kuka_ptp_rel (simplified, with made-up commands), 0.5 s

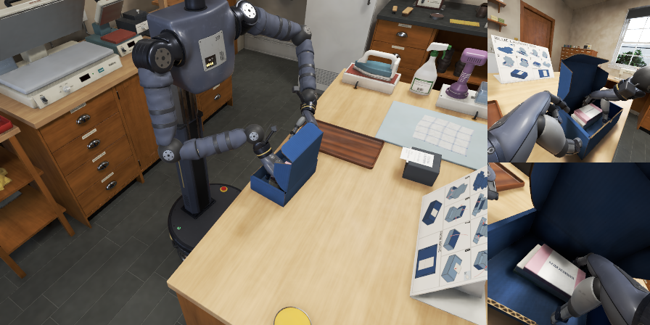R joints 11 13 -40 105 -8 -76 43, 480 -65 896, 2 0 -100, 100 0 2, 93, tips 16 -6 125, 21 102 125, 5 102 126, -12 102 122, -28 100 105. L joints 42 61 -86 103 21 15 84, 440 117 975, -9 -80 -59, -92 30 -27, 36, tips 15 -12 124, 16 -83 126, 6 -44 74, -10 -40 66, -21 -39 59. Torso joints 846. Base. Camera 931 -814 1799, -47 57 -68, 78 63 -1

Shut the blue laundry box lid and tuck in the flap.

R: PTP_REL {A1 4.19, A2 -1.20, A3 0.75, A4 9.29, A5 2.52, A6 -12.95, A7 -2.63}
R: GRIP(93.9)
R: SET_thumb({thumb_x -3.1, thumb_y -9.9, thumb_z -2.8})
R: SET_middle({middle_x -1.1, middle_y 2.4, middle_z -1.1})
L: PTP_REL {A1 -3.38, A2 -3.88, A3 1.71, A4 -3.78, A5 0.06, A6 0.24, A7 -2.67}
L: GRIP(28.0)
L: SET_thumb({thumb_x -0.3, thumb_y 0.4, thumb_z -0.4})
L: SET_index({index_x -0.2, index_y 1.0, index_z -0.4})
L: SET_middle({middle_x 0.0, middle_y 0.0, middle_z -0.3})
L: SET_ring({ring_x -0.1, ring_y 0.1, ring_z -0.3})
L: SET_little({little_x 0.3, little_y 0.1, little_z 0.9})
SET_torso({t1 0.8})
